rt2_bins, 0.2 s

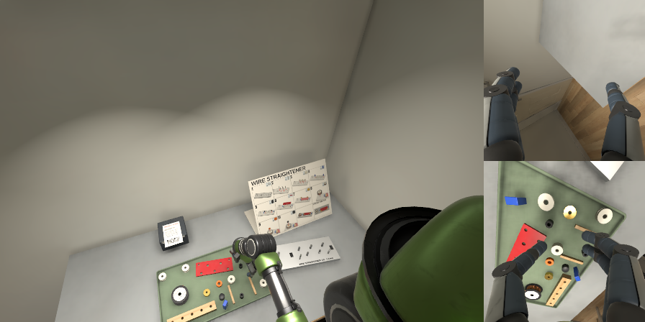R 471 -270 887, 0 -1 -100, -95 -32 0, 53, tips 0 -36 146, 12 34 147, -12 35 147. L 401 277 1037, 73 13 -67, -66 -12 -74, 126, tips 0 75 145, 12 -74 147, -12 -74 147. Base. Camera 105 -44 1771, 67 -39 -63, -51 -86 0

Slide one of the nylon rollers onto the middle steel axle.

0 131 151 115 127 129 130 164 128 127 127 128 129 127 128 130 127 128 128 128 128 128 128 0 128 128 128 128 128 128 128 128 128 128 128 128
